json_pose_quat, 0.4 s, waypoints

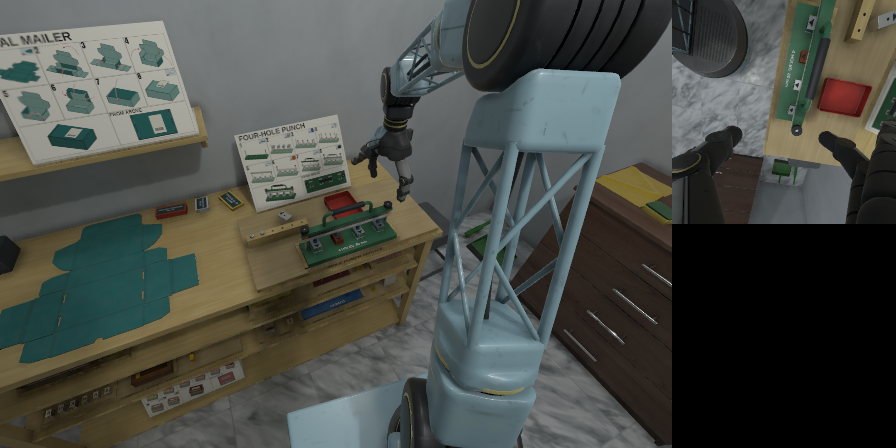R 674 -144 1084, 0 0 -100, 96 29 0, 104, tips 0 -69 176, 30 123 158, 0 58 178, -30 123 158. Camera 18 183 1635, 68 -18 -71, -25 -97 0
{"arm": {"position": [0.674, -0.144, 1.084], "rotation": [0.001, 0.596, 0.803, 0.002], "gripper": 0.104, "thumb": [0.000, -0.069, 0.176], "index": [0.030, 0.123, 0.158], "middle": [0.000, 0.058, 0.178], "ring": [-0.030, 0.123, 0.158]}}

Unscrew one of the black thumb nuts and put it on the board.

{"arm": {"position": [0.696, -0.161, 1.088], "rotation": [0.000, 0.816, 0.578, 0.002], "gripper": 0.074, "thumb": [0.000, -0.056, 0.176], "index": [0.030, 0.125, 0.157], "middle": [0.000, 0.039, 0.178], "ring": [-0.030, 0.125, 0.157]}}
